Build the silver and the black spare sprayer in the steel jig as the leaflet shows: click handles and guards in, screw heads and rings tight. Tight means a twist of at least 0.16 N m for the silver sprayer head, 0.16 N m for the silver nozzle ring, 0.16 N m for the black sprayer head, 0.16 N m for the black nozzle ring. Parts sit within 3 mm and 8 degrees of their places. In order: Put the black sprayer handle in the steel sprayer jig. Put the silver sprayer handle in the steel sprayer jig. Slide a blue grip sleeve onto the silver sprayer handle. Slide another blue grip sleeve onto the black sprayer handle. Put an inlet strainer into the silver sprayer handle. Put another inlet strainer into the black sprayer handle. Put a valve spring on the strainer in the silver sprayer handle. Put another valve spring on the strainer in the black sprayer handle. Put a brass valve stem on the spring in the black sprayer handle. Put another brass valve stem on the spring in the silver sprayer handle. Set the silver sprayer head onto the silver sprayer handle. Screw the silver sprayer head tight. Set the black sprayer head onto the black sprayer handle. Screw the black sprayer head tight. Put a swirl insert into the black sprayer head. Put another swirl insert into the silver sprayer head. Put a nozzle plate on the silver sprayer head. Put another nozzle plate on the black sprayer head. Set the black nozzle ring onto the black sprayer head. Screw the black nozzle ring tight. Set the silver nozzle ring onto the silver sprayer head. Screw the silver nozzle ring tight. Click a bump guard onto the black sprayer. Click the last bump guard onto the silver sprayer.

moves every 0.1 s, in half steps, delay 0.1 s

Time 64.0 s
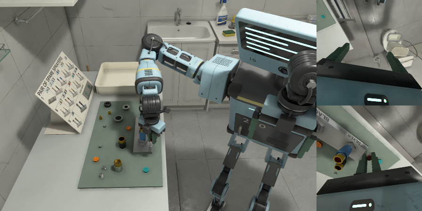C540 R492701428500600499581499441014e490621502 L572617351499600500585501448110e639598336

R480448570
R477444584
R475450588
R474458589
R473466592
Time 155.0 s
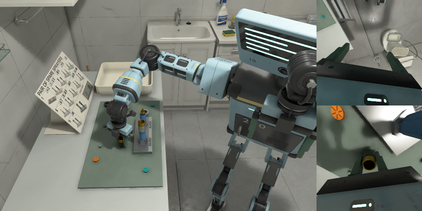C540 R454719440500600498588499452034e488637505 L572617351499600500585501448110e639598337

R507450507500476500500
R512438516500470500500
R519434526500466500500
R525434534500464500500e534442528
R530438538500464500500
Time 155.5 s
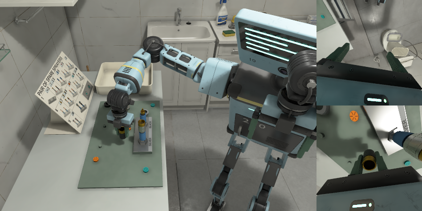C540 R457705443500600498597500474034e492627509 L572617351499600500585501448110e639598337

R532442544501464499500
R535448550501464499500
R537452553499462499500
R539456554499462499500
R540462555500464500500
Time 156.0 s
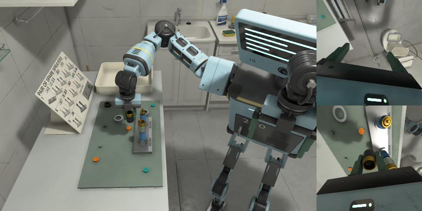C540 R466690456500600498600500509034e506612518 L572617351499600500585501448110e639598337

R541470557500464500500
R543478556501466499500
R533492545501472499500
R524506532500480500500
R512512519500486500500
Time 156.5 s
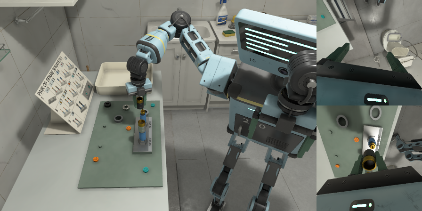C540 R477684470500600498592501539034e523606528 L572616351499600500585501448110e639598337

R505512509500490500500
R500508503
R500504500
hold
hold
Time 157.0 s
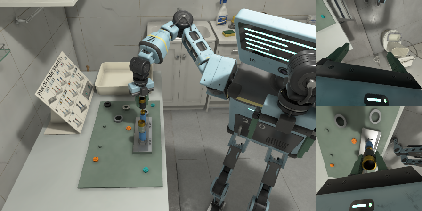C540 R478686473500600498589501546034e525606530 L572617351499600500585501448110e639598337

hold
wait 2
R499510501
R499522501503500500500
R500528500
R500528500
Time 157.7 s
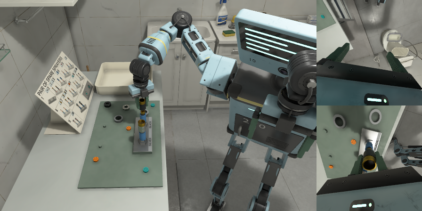C540 R478689473500600499589500546034e524607529 L572616351499600500585501448110e639598337

R500520500
R500510500
hold
R501502499
hold
R501502501
R499504501
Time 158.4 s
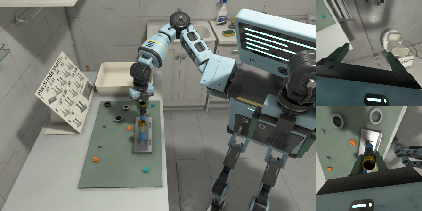C540 R478693473500600499589501546034e522607529 L572616351499600500585501448110e639598337

R497504500
hold
R500506500
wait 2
R503504500
R503502500
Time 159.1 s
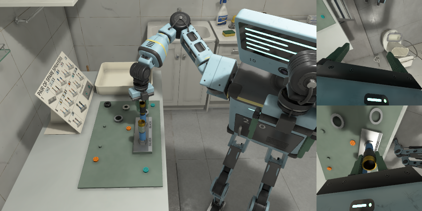C540 R478693473500600499589501546034e522607529 L572617351499600500585501448110e639598337

R504502502
R503500503
R498500504
R496500504
R496500501
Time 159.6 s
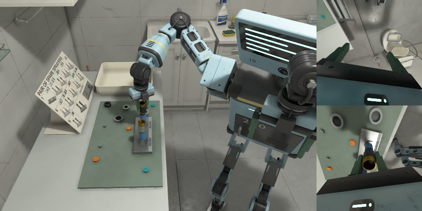C540 R478693473500600499589501546034e523607529 L572617351499600500585501448110e639598337

R494500500
R496500498
R497500497
R500500497
R501500499
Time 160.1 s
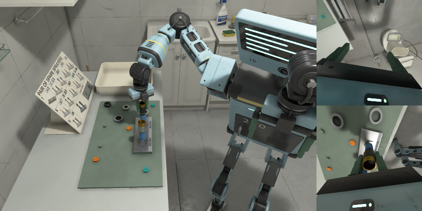C540 R478693472500600499589500546034e522607529 L572616351499600500585501448110e639598337

R503498500
R503498503
R501502501
R499504501
hold
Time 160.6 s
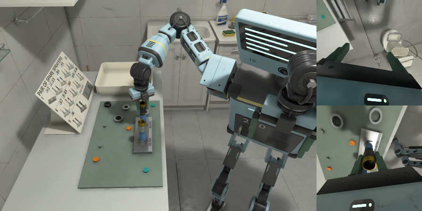C540 R479693472500600499589501546034e522607529 L572616351499600500585501448110e639598337

hold
hold
R500506500
R500510500500506500500
R499506501500544500500
R499504501500584500500
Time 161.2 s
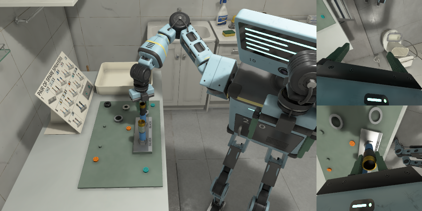C540 R478694472500600499591501541034e522607528 L572616351499600500585501448110e639598337

R499504501501604501500e498482489
R499504501500608503500
R497504503500608503500
R496502501500608503500
R496502501500610503500
